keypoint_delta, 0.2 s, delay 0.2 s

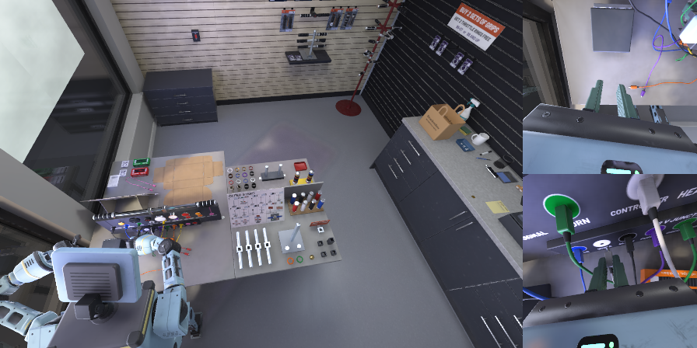R -782 1580 538, -10 79 60, 99 1 15, 12. L -982 1396 335, 0 100 8, 100 0 -4, 26. Base. Camera 1642, 3 82 57, 100 -3 0

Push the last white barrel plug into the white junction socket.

R492511497510501501488501498 L500500500500500500500500500 B500500500
